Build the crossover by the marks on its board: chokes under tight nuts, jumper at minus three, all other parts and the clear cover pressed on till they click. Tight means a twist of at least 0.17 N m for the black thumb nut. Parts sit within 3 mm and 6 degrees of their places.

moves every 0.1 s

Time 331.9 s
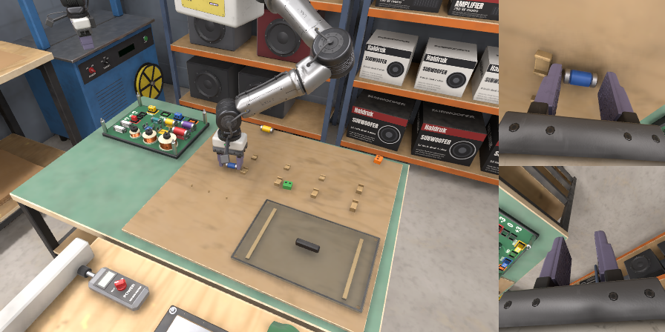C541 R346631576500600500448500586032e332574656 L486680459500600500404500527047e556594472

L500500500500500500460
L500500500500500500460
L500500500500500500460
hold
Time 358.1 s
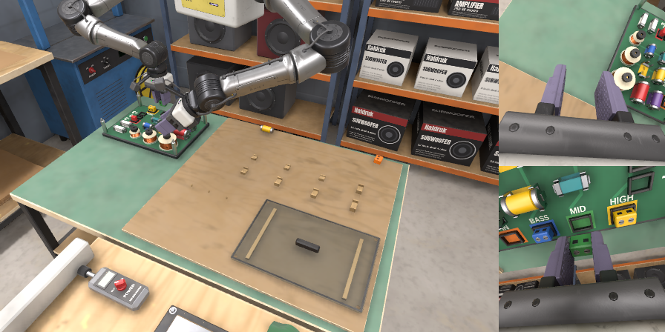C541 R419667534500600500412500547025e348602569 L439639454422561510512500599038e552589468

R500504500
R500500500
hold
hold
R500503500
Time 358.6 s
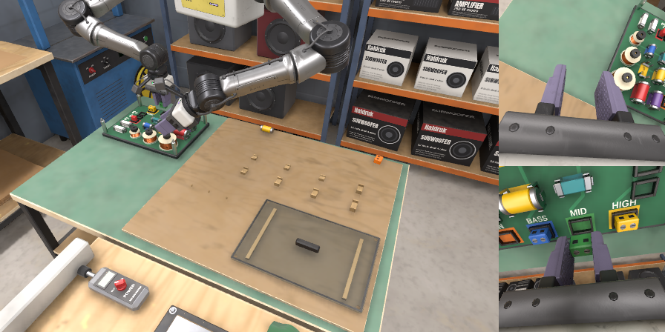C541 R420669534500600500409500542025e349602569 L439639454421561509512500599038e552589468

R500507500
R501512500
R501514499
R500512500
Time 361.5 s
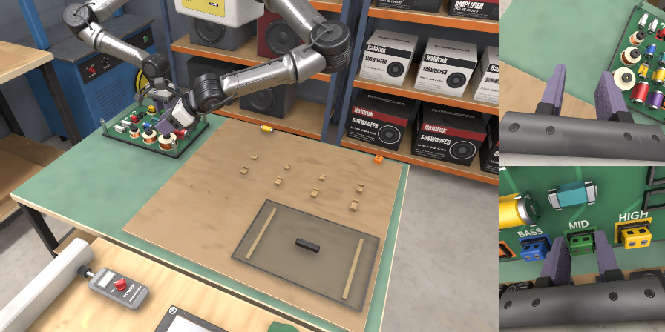C541 R420678534500600500409500542032e350606570 L439639454421561509512500599038e552588468

hold
hold
R500491500
R500481500
R499469499
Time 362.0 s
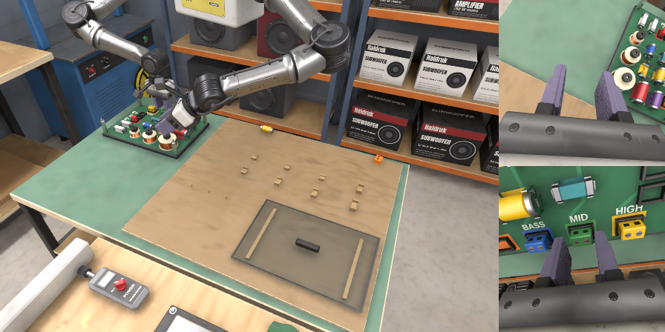C541 R420674534500600500409500542032e349604569 L439639454421561510512500599038e552589468

R500462499
R500465500
R500474500
R500487501
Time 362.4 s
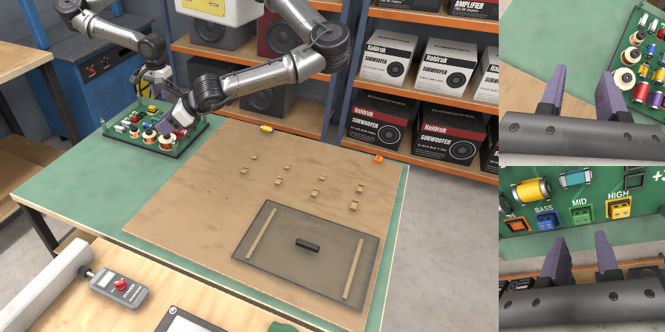C541 R420660534500600500409500542032e347597568 L439639454421561509512500599038e552589468

R500495500
hold
hold
B499503503
B497512511
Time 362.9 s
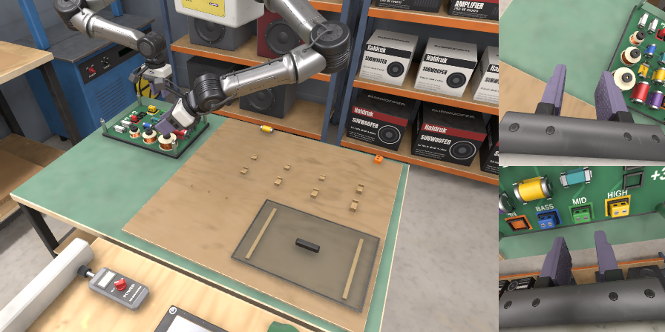C541 R420659534500600500409500542032e347596568 L439639454421561509512500599038e553589468

B495526523
B492541535
B490553544
B490561550
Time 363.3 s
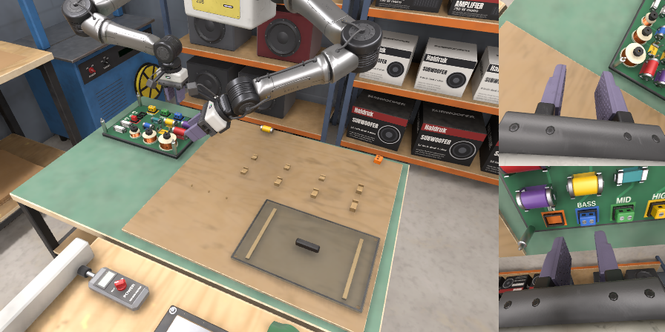C541 R439659523500600500406500533032e364596551 L465639445421561502503500600038e577588469

B492564553
B495563552
B498558548
B500550541
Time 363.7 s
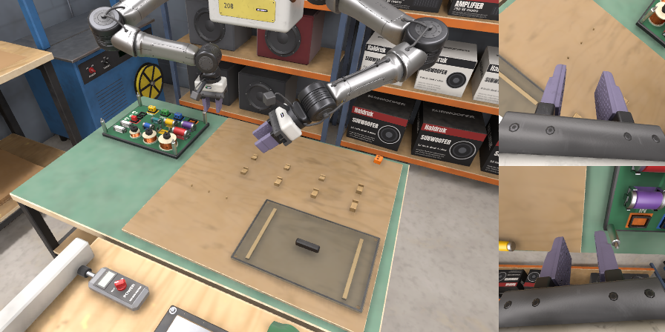C541 R473659506500600500402500519032e394596522 L511638433422561491488500599038e617588473

B501538532
B501524521
hold
hold
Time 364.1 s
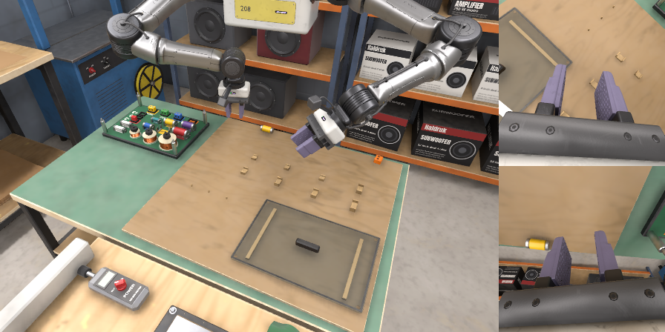C541 R489659499500600500401500513032e408596510 L531638428422561485482500598038e634589476

hold
hold
hold
hold
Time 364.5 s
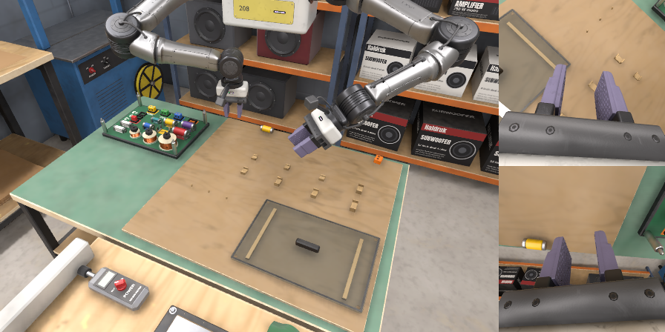C541 R487659500500600500401500513032e408596510 L530639429422561486482500598038e633589476

hold
R499490500 L499502508501496496524
R497480500 L498504516502492492500
R490470498500501500500 L496505525503489489500e499498499
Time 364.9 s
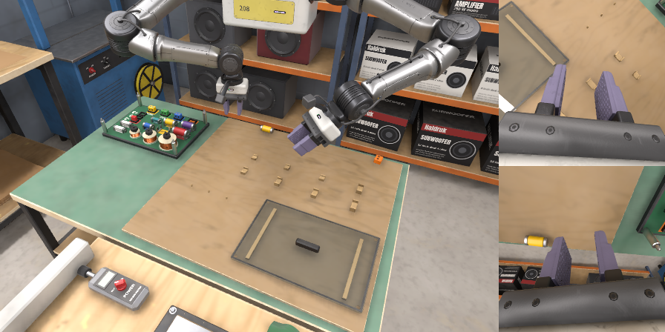C541 R487657500500600500401500513032e407594510 L529639431425564484479500598038e633587475

R484467498 L495506529504486487500e497508500
R472465497500503500500 L494508537506482483500
R458467496500505500500 L493509544509478480500
R445472495500507500500 L492509549511476479500
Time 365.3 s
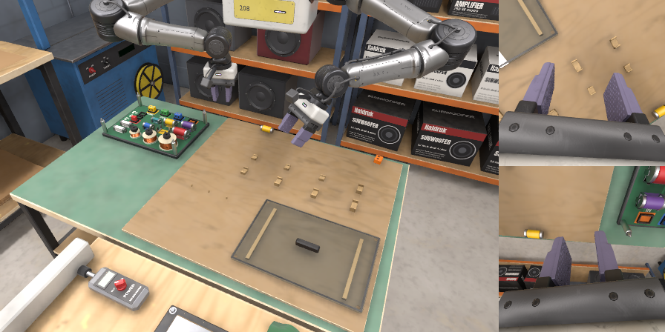C541 R479643498500600500401500516032e396584516 L528642444445579475458500591062e630591473

R439480497500507500500 L492509552513475480500
R437488500500507500500 L494509554515475480500
R436494502500507501500 L494509555518475481500e452519479
R435497505500508501500 L493510556520475483500e450517482
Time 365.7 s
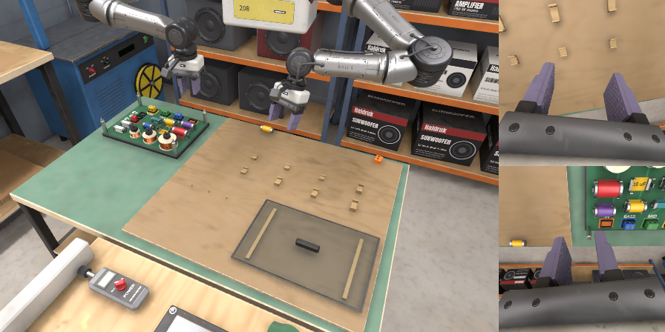C541 R450635497500600500404500527032e379577536 L524646468481596480426499567062e614599465

R436497508500508500500 L492510557521476484500e452516485
R437498512500507500500 L491512557516482488500e458521493
R437498515500507500500 L489516557509490493500e463528500
R438498518500508501500 L489524555e468533506
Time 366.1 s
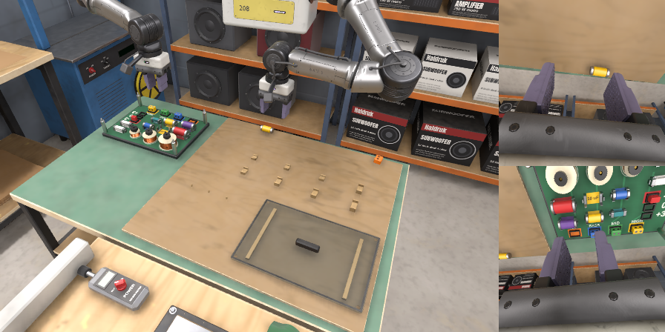C541 R427634501501600500407501536032e369574561 L521650487499600498412500547062e597608462

R439498522500508501500 L490533550
R440498525500508500500 L492539539501500500500
R441498528500508500500 L495541528
R443498530500508500500 L497537516
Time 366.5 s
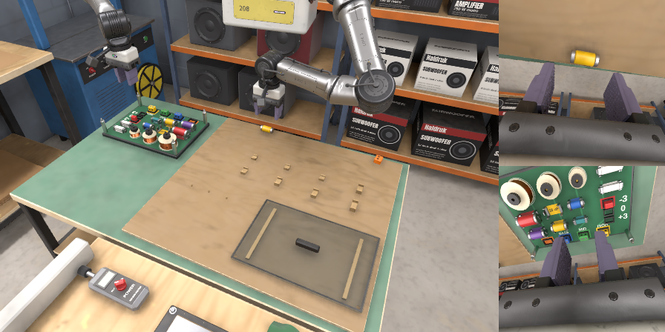C541 R399634511501600500412501547032e367572585 L516666507500600500411500545062e588622467

R446497532500507501500 L499530507
R447497536500507501500 L500518502
R448498539500507501500 L501508500
R450498542500508500500
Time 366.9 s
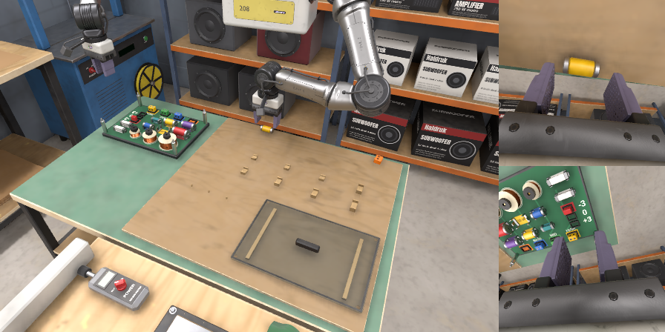C541 R379633523500600500417500555032e370570606 L516674509500600500411500545062e588626471

R452498543500508500500
R457498542501507500500e514499536 Le501500500
R462498539501506501500e513501530 Le498497498
R471498532500504500500
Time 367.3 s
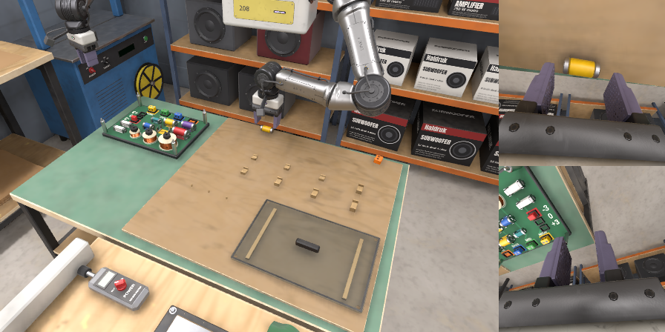C541 R360632540500600500423500563032e375570621 L516674509500600500411500545062e588625470

R478500526500503500500
R487500516500502500500 L500500501
hold
hold
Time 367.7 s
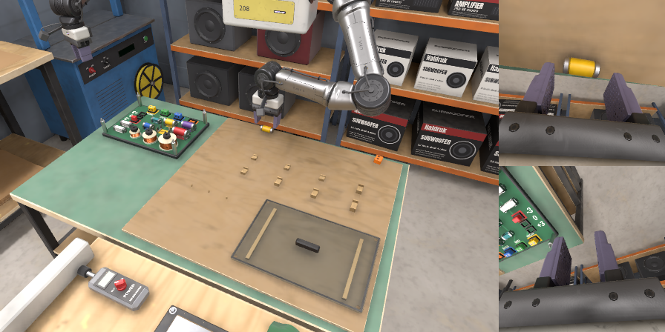C541 R352631550501600500425501567032e377569626 L516674509500600500411500545062e588625470

R500500499
hold
L500502500
L500505499500501500500
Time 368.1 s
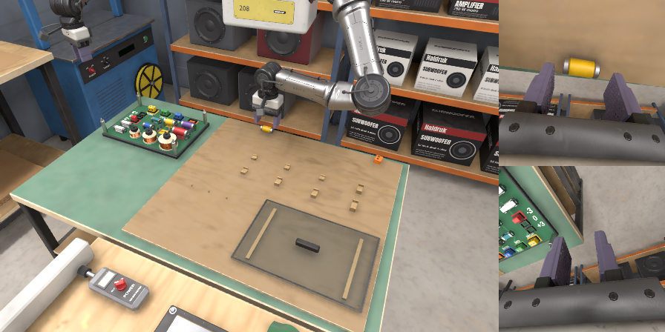C541 R352631549500600500425500566032e377569626 L516675509500600500411500546062e588625470

L500508498
L500510499
L501510500
L500508500
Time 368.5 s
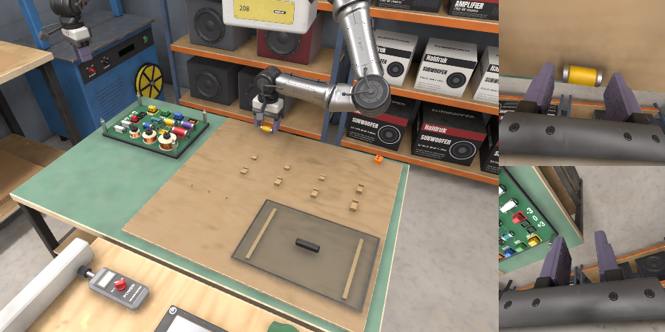C541 R352631549500600500425500566032e377569626 L516678509500600500411500546062e588626471

hold
hold
L500500500500500500460
L500501500500500500460
L500501500500500500460
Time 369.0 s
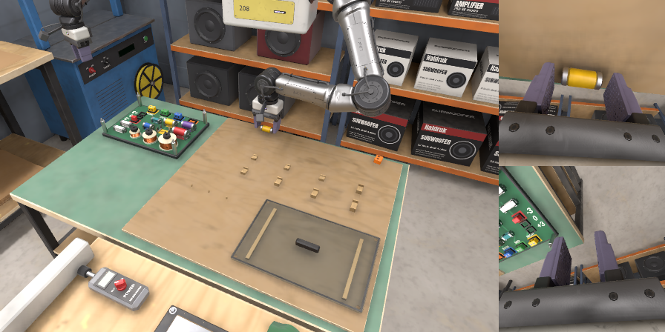C541 R352631549500600500425500566032e377569626 L516679509500600500411500546062e589626471

L500500500
L500499500500500500460
L500500500500500500460
L500500500500500500490
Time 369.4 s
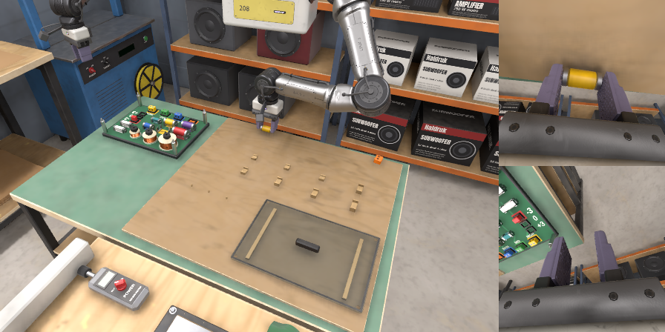C541 R352631549500600500425500566032e377569626 L516679509500600500411500546045e589626471

L500500500500500500490
L500500500500500500490
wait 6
L500491500
L500481500
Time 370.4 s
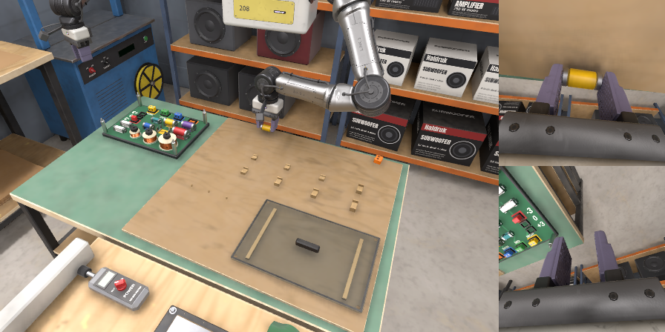C541 R352631549500600500425500566032e377569626 L516677509500600500411500546045e589626471

L500470500
L500463500
L500458500e492485487
L500458500e490483486
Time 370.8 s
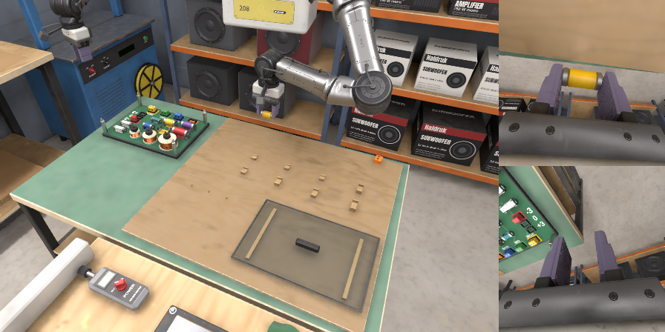C541 R352631549500600500425500566032e377569626 L516662509500600500411500546045e587622467

L500466500
L500476500
L500488500
L500495500
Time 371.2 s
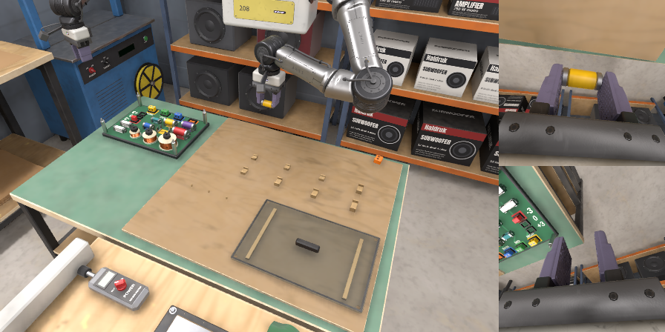C541 R352631549500600500425500566032e377569626 L516653509500600500411500546045e584617464

hold
hold
B500499499
B500499490
B500500474
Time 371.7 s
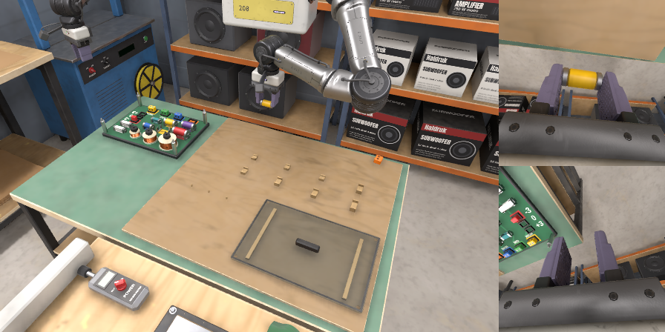C541 R351631552500600500426500568032e377569627 L515653509500600500412500548045e583617464

B500500456
B500500442
B500500434
B500500434
